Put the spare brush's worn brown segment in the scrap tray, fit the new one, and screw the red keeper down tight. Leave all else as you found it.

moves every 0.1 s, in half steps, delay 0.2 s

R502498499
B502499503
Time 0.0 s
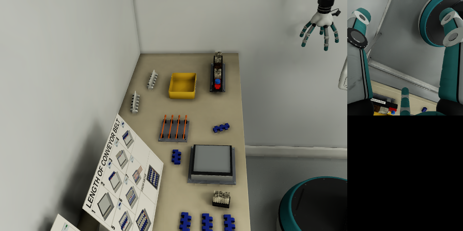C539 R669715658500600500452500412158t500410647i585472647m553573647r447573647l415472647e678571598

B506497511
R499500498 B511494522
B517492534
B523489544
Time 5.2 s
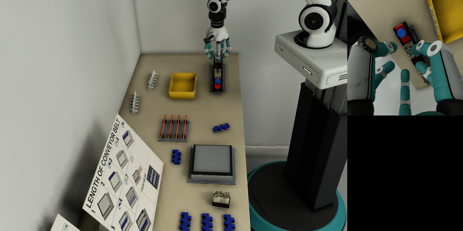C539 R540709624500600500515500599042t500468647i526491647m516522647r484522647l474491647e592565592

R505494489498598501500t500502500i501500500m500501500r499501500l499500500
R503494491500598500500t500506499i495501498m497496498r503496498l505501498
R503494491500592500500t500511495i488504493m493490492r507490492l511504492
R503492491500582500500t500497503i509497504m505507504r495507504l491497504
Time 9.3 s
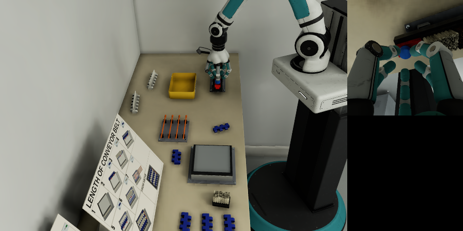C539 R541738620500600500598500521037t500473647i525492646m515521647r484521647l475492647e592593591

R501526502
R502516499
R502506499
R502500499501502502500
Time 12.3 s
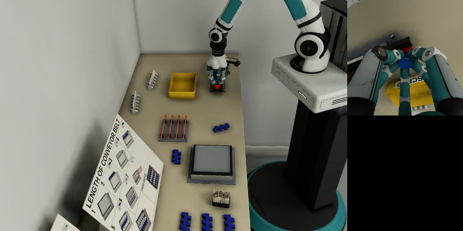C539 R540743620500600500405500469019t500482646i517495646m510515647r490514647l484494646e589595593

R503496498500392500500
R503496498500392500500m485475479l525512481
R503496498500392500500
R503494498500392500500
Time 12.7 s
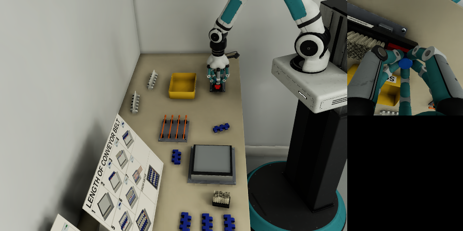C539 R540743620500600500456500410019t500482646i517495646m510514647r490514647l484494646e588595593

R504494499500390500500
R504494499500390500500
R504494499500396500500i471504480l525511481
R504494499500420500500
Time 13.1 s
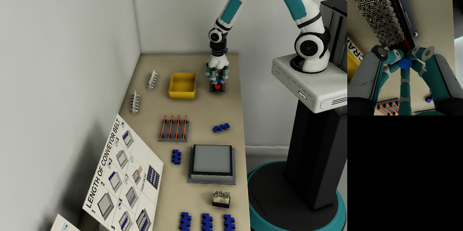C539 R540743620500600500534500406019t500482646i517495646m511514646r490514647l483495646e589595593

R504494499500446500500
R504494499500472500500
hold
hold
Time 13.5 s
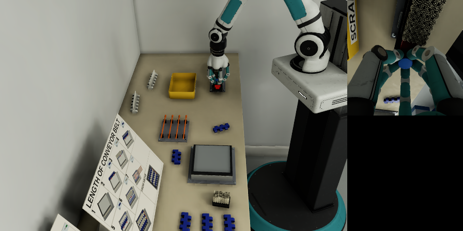C539 R540743620500600500576500436019t500482646i517494646m511514646r490514646l484495646e589595593

Rt500516492i478504486m487481486r515483486l520508487
Rt500505497i492501496m495493496r505494496l507503496
R503494501500504500500t500499500i500500501m500501500r500501500l499500500
R503492501500506500500i501500500
R503488501500520500500m500500499r500501500
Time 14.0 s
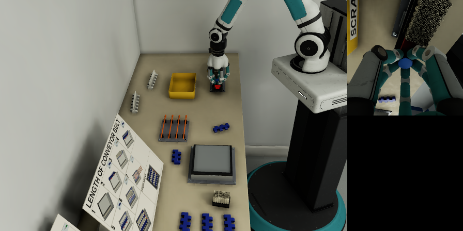C539 R540743620500600500577500436022t500481647i519494647m512515647r490515647l482494647e589595593

R503488501500540500500t500500499i500500499m500500499r500500499l500500499
R502490499500568500500t500498499i502499499m502502499r498501499l498499499
R502494499500592500500t500494499i505498499m504505500r496505499l495498499
R502496499500604500500m503505500r496505500
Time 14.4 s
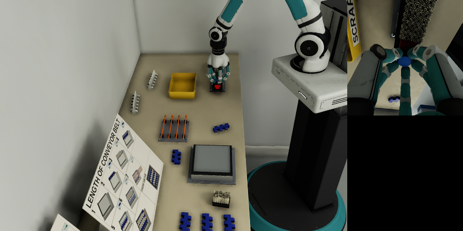C539 R540741620500600500556500417024t500479646i520494647m512516646r489516647l480494646e590594592

R503498501500608500500t500497500i503499500r497504500
R503498501500608500500
R502498499500608500500
R502498499500608500500
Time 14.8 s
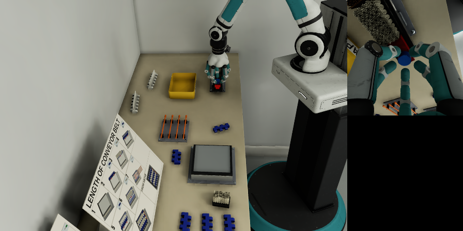C539 R541741620500600500481500402035t500474646i524492646m515520646r485521646l476492646e590594592

R500500500500606500500r500499500
R501500502500606500500
R500498500500608500500
R502498499500608500500
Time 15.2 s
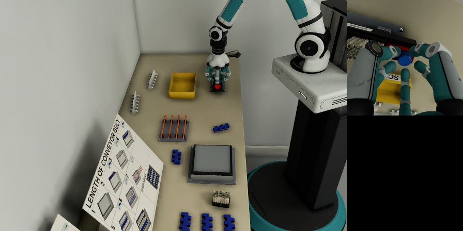C539 R540741620500600500417500444035t500474646i524492646m515521646r485521646l476492646e590594592

R502498499500608500500
R503500501500606500500
R503498501500606500500
R500498500501608502500
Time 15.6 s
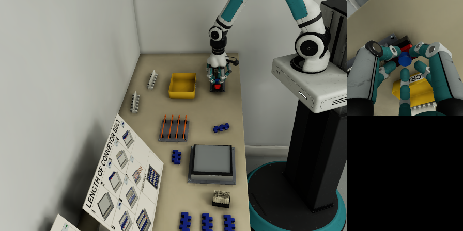C539 R540741620500600500402500520035t500474646i524492646m515521646r485520646l476492646e590594592

R500498500501608502500
R502500499498606501500
R503498501498606501500
R503498501500608500500
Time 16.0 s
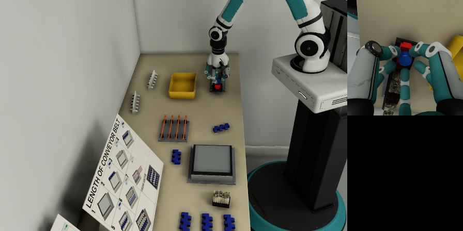C539 R540741620500600500445500583035t500474646i524492646m515521646r485520646l476492646e590594592

R502498499500608500500
R502500499500608500500
R502500499500606500500
R501498502500606500500
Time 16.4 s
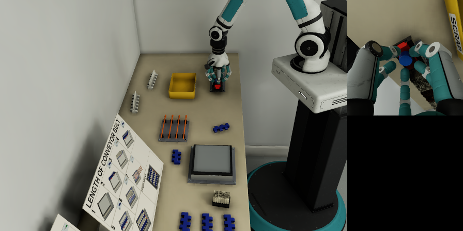C539 R540741620500600500521500598035t500474646i524492646m515521646r485520646l476492646e590594592

R501498502500608500500
R502498499500606500500
R502502499500590500500
R502506499500570500500
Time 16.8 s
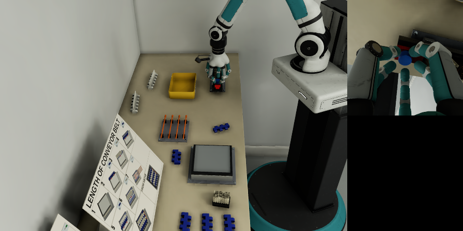C539 R540741620500600500584500554035t500474646i524492646m515521646r485520646l476492646e590594592

R502510499500544500500
R500510500500522500500
R501506502500508500500
hold
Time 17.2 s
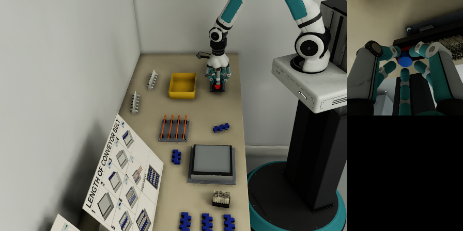C539 R541743620500600500598500522035t500474646i524492646m515521646r485520646l476492646e589595593

R502498499501500502500
R502498499
hold
hold
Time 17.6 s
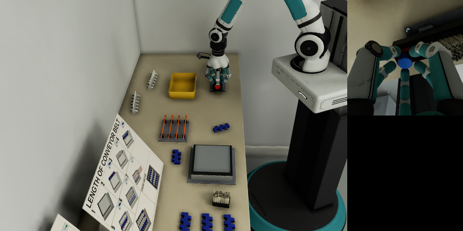C539 R540743620500600500598500520035t500474646i524492646m515521646r485520646l476492646e589595593

Rt500504500i497501500m498497500r502497500l503501500
Rt500507500i494502500m496494500r504494500l506502500
R502498499500494500500t500510500i491503500m494492500r506492500l509503500
R502498499500486500500t500501499i498501499m499498499r501498499l502500499
R503498501500456500500t500504497i493503496m496494496r504494496l507502496
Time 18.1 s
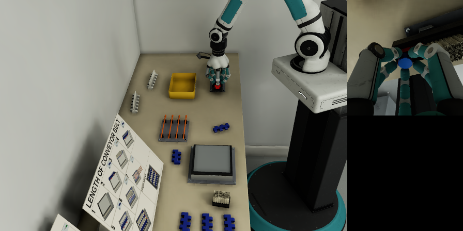C539 R540743620500600500598500522024t500480647i520493647m512516647r488516647l480494646e589595593

R503500501500418500500t500509494i486504491m492488491r508489491l512504492
R502498499500398500500i487503493m493490493r508491493l511504494
R502496499500392500500t500510495i486503492m493489493r508491493l511505494
R502498499500390500500t500508496i487502493m495491494r507492494l509504495
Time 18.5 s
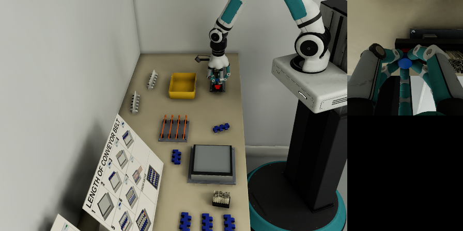C539 R540743620500600500575500566020t500481645i519495645m510515645r489514645l483494645e589595593

R502498499498390501500i488501494m496491495r507493495l508503496
R502496499497392499500t500508496i487502493m494489494r508491494l510503495
R502496499499392498500t500510495i485502492m493487492r509489493l512504494
R502496499500392500500t500511494i483503490m491486490r510488491l513504492
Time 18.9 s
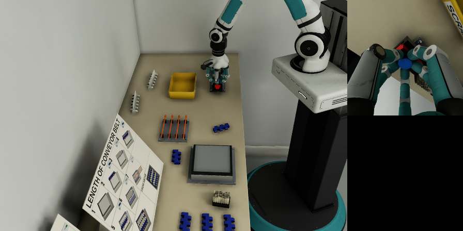C539 R540743620500600500504500600021t500481645i518495645m511515645r489514645l483495645e589595593

R502496499500392500500
R502496499500392500500m492486491
R502496499498392501500t500509495i485502492m493487492r509490493l511504494
R503496498498392501500t500510495i484502491r509489492l512504493
